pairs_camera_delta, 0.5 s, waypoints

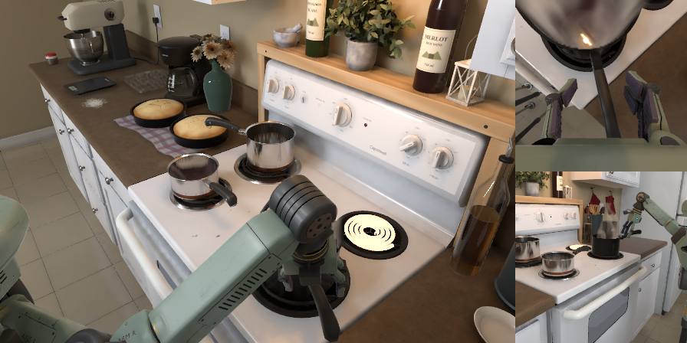R 102 202 695, 17 62 76, 98 -7 -16, 78. Camera 681, -1 -84 -54

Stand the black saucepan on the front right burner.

position x=-22 y=-56 z=-27 rotation rx=-13.6 ry=+9.3 rz=-8.8 grip=+37
